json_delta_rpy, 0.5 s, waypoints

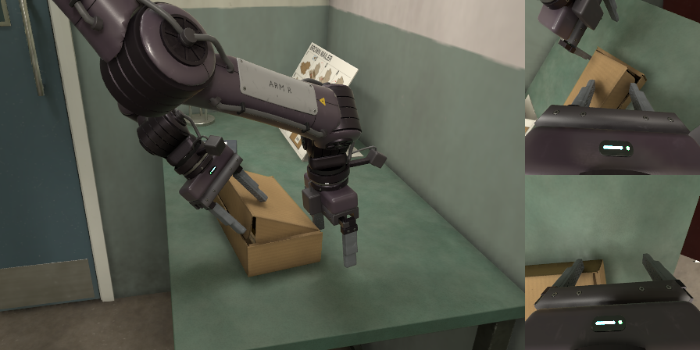R 546 -217 60, 14 -1 -99, -11 -99 0, 110. L 424 -124 102, 61 -31 -73, -78 -40 -48, 63. Base. Camera 112 -803 532, 40 81 -43, 90 -44 1

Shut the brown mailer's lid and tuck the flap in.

{"right": {"position": {"x": -1.9, "y": 0.8, "z": -0.6}, "rotation": {"roll": -0.3, "pitch": 0.0, "yaw": 0.4}}, "left": {"position": {"x": -23.7, "y": -0.7, "z": -28.6}, "rotation": {"roll": 0.6, "pitch": 8.1, "yaw": 0.0}, "grip": 0.74}, "base": {"forward": 0.2, "left": 0.1, "turn_left": 0.0}}
